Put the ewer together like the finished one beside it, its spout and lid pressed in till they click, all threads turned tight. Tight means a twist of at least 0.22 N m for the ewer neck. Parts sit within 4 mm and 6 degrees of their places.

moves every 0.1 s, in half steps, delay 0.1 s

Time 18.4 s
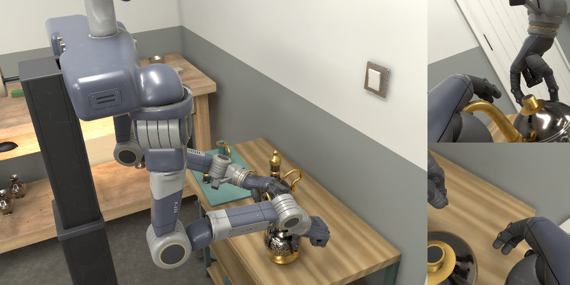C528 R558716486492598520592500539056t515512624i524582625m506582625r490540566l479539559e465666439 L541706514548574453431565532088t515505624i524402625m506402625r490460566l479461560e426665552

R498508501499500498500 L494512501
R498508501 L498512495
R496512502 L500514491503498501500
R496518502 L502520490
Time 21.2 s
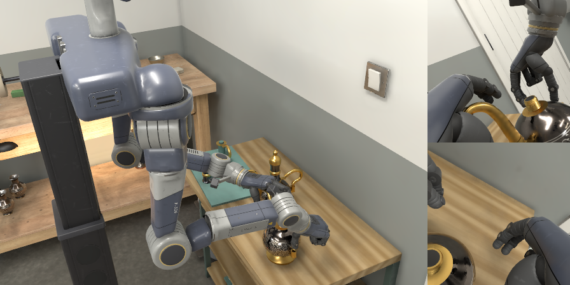C528 R558715486493598519592499539056t515511624i524582625m506582625r490540566l479539559e465666439 L540705515549574454431565532088t515505624i524402625m506402625r490460566l479461560e424665549

hold
hold
R498478501 L492490517
R497460497503500501500 L485476535
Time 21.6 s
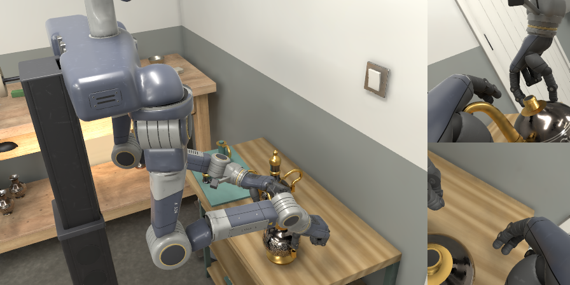C528 R558714486492598519592500539056t515511624i524582625m506582625r490540566l479539559e465666439 L539705515548574454431565532088t515505624i524402625m506402625r490460566l479461560e424665549

R498462486511500506500 L481456546
R500474474522500510500t500504500i500496500m500496500 L480438544t500495500i500504500m500504500
R498486466532502512500t500512500i500488500m500488500 L484422538501498502500t500488500i500512500m500512500
R498494461534502513500t500512500i500488500m500488500 L486416537501494506500t500488500i500512500m500512500
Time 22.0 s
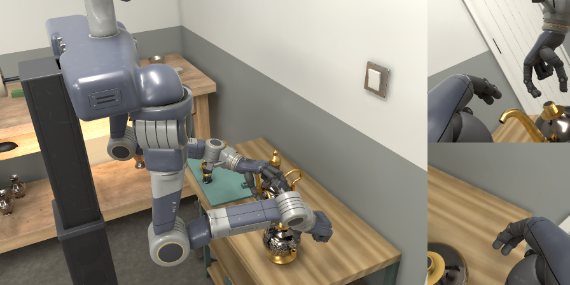C528 R558707483488594531592500538052t515513624i524580626m506580625r490540566l479539559e465666441 L536694525549575455431565532082t515501624i524405625m506405625r490460566l479461560e420663558

R499496459535502515500t500503500i500499500m500499500 L482436558500490511500t500489500i500511500m500512500
R499496463535500515500t501511498i499495499m500495498r500501498l500500498 L477460582500486515500t500489500i500512500m500512500
R500496465536500513500t500502500i500498500m500498500r500501500l500500501 L477472597499482518500t500489500i500512500m500512500
R499496463534500513500t500499500i500499500m500499500r500500501l500500501 L475476598499480518500t500490500i500512500m500512500e471456559
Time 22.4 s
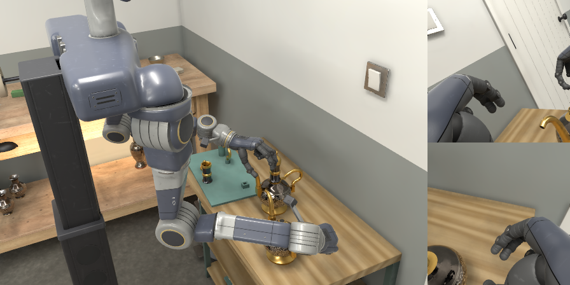C528 R557706475478581555593499537030t515525623i523571625m506571625r490540565l479539558e470665454 L532682539545580459422557526050t515486625i524421626m506421625r490460566l479461560e414656574

R500496461535500515500t501508499i500494499m500495499r500500499l500500499 L474478594501482517500t500491500i500505500m500505500
R499496459535502515500t500500501i500499500m500499500r500499500l500501500 L473476593502482519500t500492500i500506500m500505500
R499498459535502515500t500508499i500495499m500496499r500500499l500500499 L475476594502482519500t500498499m500503499
R498498461535502515500t499495501i500502501m500502501r500500501l500500501 L476478595501482517500t501490497i499509498m500508498r500500498l500500498
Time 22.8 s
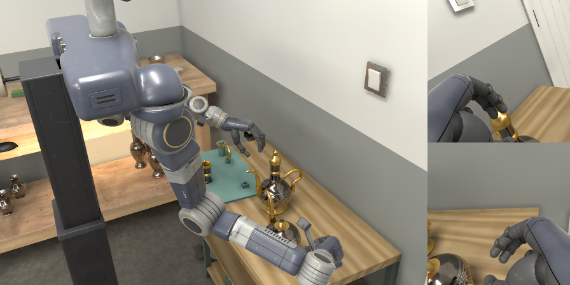C528 R557704468471560575593499536024t516528624i524567625m506568625r490540565l479539559e485662461 L526677561539586466412545514030t515476625i524431626m506430625r490460566l479461560e407646586

R500498461534502513500 L474478596501482517500t500497499i500502499m500502499r499500500l500501500e484454538
R499498463532500514500t500495501 L474476596502482519500t501488498i500505499m500504499r500500498l500500499
R498498470530500513500i500501500 L474476596502482519500t500502501i500499501m500499501r500500501l500500501
R495500478525500511500 L476478595501482517500t500492498i499504499m500505499r500499499l500499499
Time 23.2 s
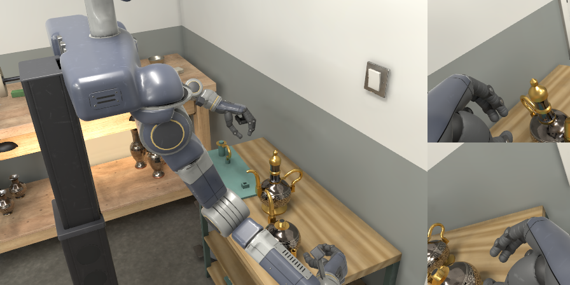C528 R557703461467535587593500536029t515525625i524569626m506569625r490540566l478539560e499659455 L521672583531591471406533502016t516467623i523437624m506436624r490460565l479461559e403636594

R491504500514500507500 L476478595501482517500t499507502i500496501m500497501r500500501l500500501e497452532
R488506518 L474476596502482519500i501496501r500500501e500446535
R490506517 L474476596502482519500e505450531
L474478596501482517500e508454527
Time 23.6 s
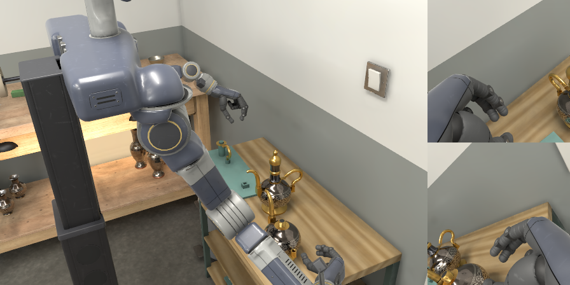C528 R556703462465526590593501536030t515524625i524569626m506569625r490540566l478539560e501658452 L515668605522595476403519489024t515472624i524434625m506433625r490460566l478461559e402626601

R499500498 L474486596501482517500e513458525
L475496594502482519500e519464522
L479522586503484516500e522482516
L481552572502486514500e526502508
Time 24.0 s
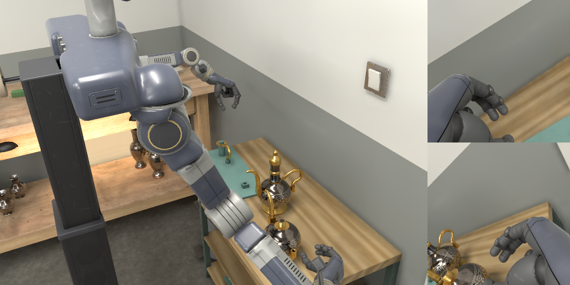C528 R556703462466526590593501536030t515524625i524569626m506569625r490540566l478539560e501658453 L510666626512597478403506476026t515474625i524433626m506433625r490460566l478461560e405617606

L486578548502490510500e526524500
L492594526502496505500e525538491
L497602508501498502500e523548483
L498600501e524550481
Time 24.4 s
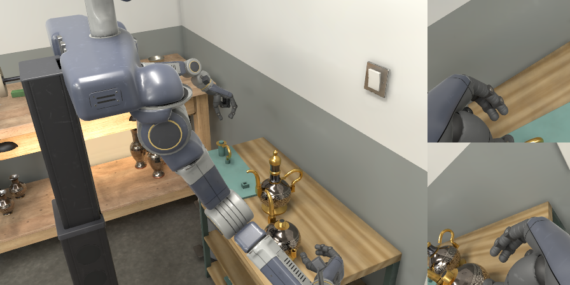C528 R556703462466526590593501536030t515524625i524569626m506569625r490540566l478539560e501658453 L507684636507598479405500470026t515474625i524433626m506433625r490460566l478461560e410621606

L498590496e525544482
L498576496e523536483
L499556498
L499536498
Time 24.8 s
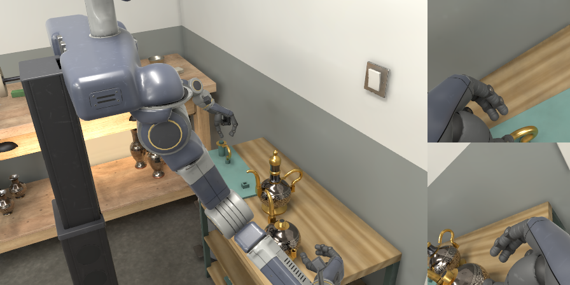C528 R556703462466526590593501536030t515524625i524569626m506569625r490540566l478539560e501658453 L507704636507597479405500470026t515474625i524433626m506433625r490460566l478461560e415631602

L499516498
hold
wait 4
L501496497
hold
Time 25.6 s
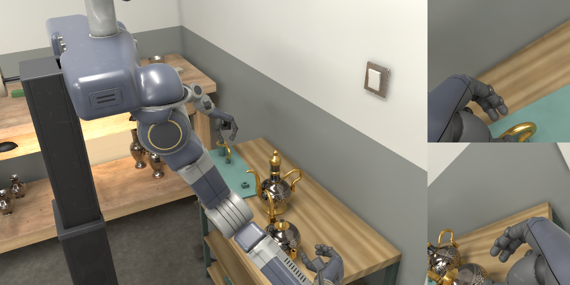C528 R556703462466526590593501536030t515524625i524569626m506569625r490540566l478539560e501658453 L507707636507598479405500470026t515474625i524433626m506433625r490460566l478461560e417633600

hold
L499498498
hold
L499500498
L497516497
L496534495
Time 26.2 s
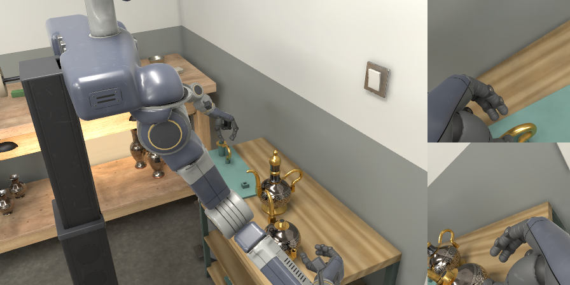C528 R556703462466526590593501536030t515524625i524569626m506569625r490540566l478539560e501658453 L508707636507598479405500470026t515474625i524433626m506433625r490460566l478461560e417633601

L498536495
L498530496
L497516499
hold
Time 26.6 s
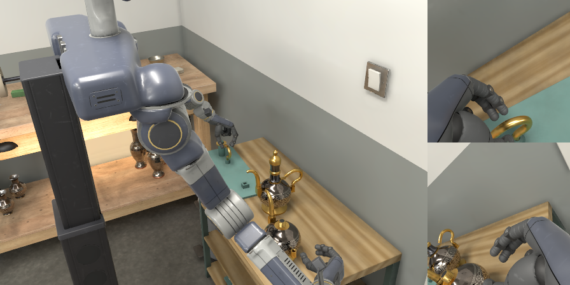C528 R556703462466526590593501536030t515524625i524569626m506569625r490540566l478539560e501658453 L507715635507598479405500470026t515474625i524433626m506433625r490460566l478461560e420637598

L499498498
Lt500495500i500505500m500503501
Lt500494500i500506500m500504501
Lt500494500i500506500m500505500
Lt500495500i500506500m500506500
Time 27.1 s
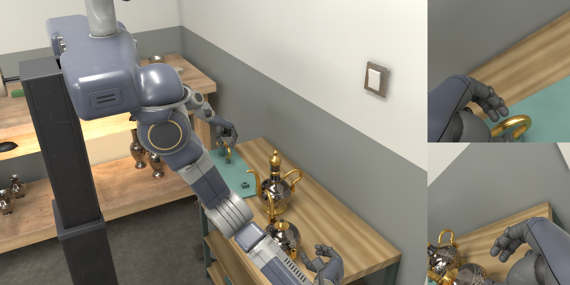C528 R556703462466526590593501536030t515524625i524569626m506569625r490540566l478539560e501658453 L507715635507598479405500470019t515470625i524437626m506435626r490460566l478461560e420637598

Lt500495500i500506500m500506500
Lt500495500i500506500m500506500
Lt500500499i500501499m500506499
Lt500495499i499504499m500502499
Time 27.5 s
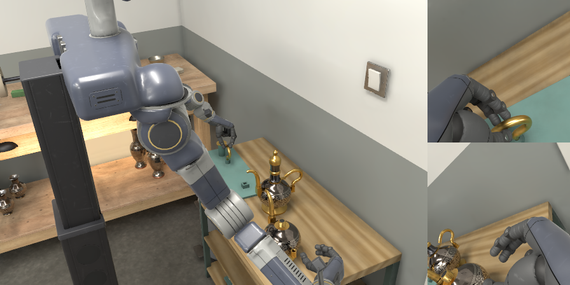C528 R556703462466526590593501536030t515524625i524569626m506569625r490540566l478539560e501658453 L507715635507598479405500470009t515466625i524442626m506442626r490460566l478461560e420637598

Lt501488496i498506498m500503498r500500498l501500499
Lt502482494i498508497m500505497r500500497l501500497
Lt502481493i498509496m499507496r500500497
Lt502483494r500500497l501500497
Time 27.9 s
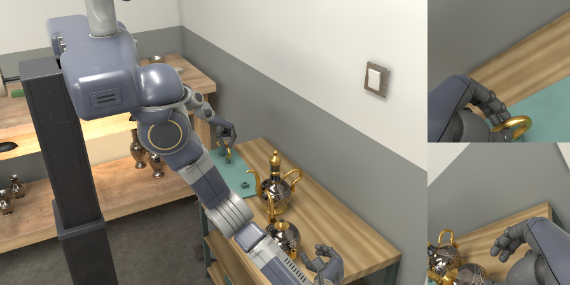C528 R556703462466526590593501536030t515524625i524569626m506569625r490540566l478539560e501658453 L507715635507598479405500470008t515465625i524443626m507443626r490460564l479461558e420637598

Lr500500497
Lr500500497l501500498
Lr500500497l500500498
L499494498
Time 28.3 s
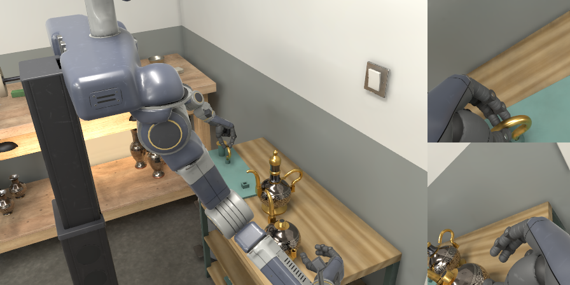C528 R556703462466526590593501536030t515524625i524569626m506569625r490540566l478539560e501658453 L507715635507598479405500470007t515465624i524443626m506443625r490460561l479461555e420637598

L499484498r500499497l500499498
L497472499
L497466499e488480512
L499464498r499499499l500499499
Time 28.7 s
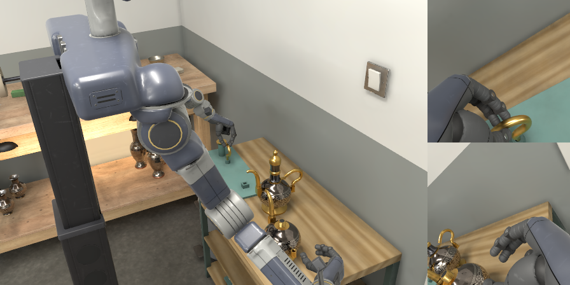C528 R556703462465526590593501536030t515524625i524569626m506569625r490540566l478539560e501658453 L507712635507598479405500470007t515465624i524443626m506443625r490460558l479460553e419636599

L499456498
L498446496
L499426498r500498499l500499499
L500410496e477454521
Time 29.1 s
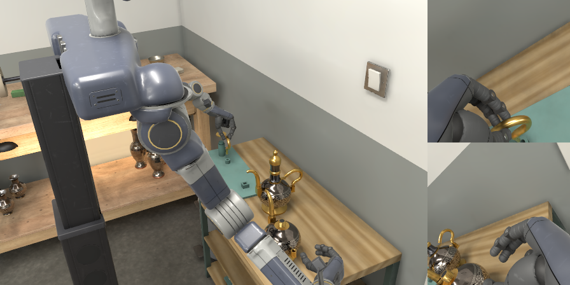C528 R556703462465526590593501536030t515524625i524569626m506569625r490540566l478539560e501658452 L507703635507598479405500470007t515465624i524443626m506443625r490459557l478459552e415632601

L501402487e475448524
L505404472e476450519
L512418447e480458513
L517438425500498500500e484466509
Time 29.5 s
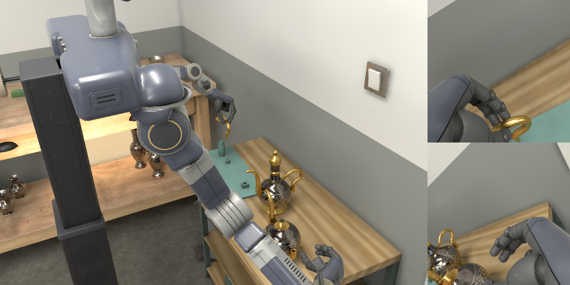C528 R556703462466526590593501536030t515524625i524569626m506569625r490540566l478539560e501658453 L508683633507598480405500470007t515465624i524443626m506443625r490457556l478458551e409621605

L523462407e494478507
L527480401e505488507
L528488398e514494507
L525490397
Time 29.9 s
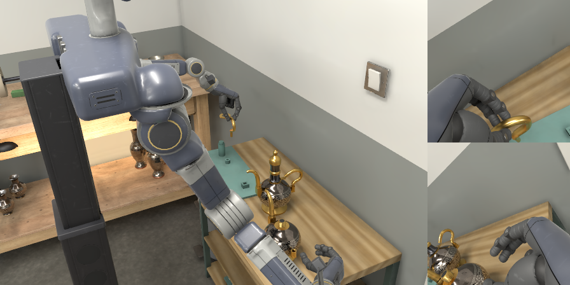C528 R556703462466526590593501536030t515524625i524569626m506569625r490540566l478539560e501658453 L513674614507598480405500469007t515465624i524443626m506443625r490457556l478458551e407616607

L525490397500498500500
L525490397
L527488397
L528488398e553526501
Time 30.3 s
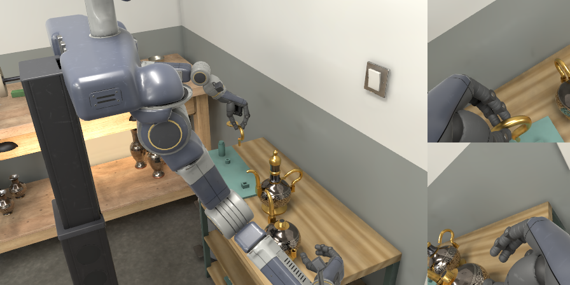C528 R556703462466526590593501536030t515524625i524569626m506569625r490540566l478539560e501658453 L519672592507598480405500468007t515465624i524443626m506443625r490457556l478458551e412618608

L526490399499498498500e560526498
L526490399e567530493
L525490397500498500500e578530488
L525490397e585528485
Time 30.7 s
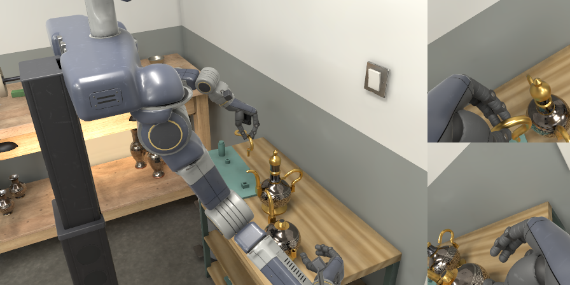C528 R556703462466526590593501536030t515524625i524569626m506569625r490540566l478539560e501658453 L525670570508598480406501467007t515465624i524443626m506443625r490457556l478458551e425625607

L525490397e589526479
L526490399500498500500e593522473
L524490400e596516465
L524490400e597512458
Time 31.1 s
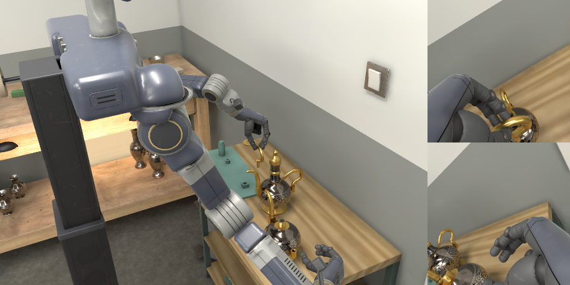C528 R556703462466526590593501536030t515524625i524569626m506569625r490540566l478539560e501658453 L531668547507598480406500466007t515465624i524443626m506443625r490457556l478458551e445630602

L525490397t501483494m500507497e596510449
L525490397499498498500e594504441
L523490398e590498437
L524488400e585494430
